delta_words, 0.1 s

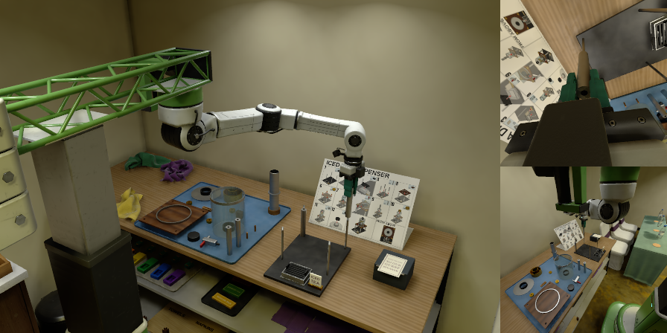R 369 795 1464, 0 100 0, -73 0 -69, 21. Base. Camera 1073, -1 42 91, 100 2 0

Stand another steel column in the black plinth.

R down 7 near 1 close 21 B500500500
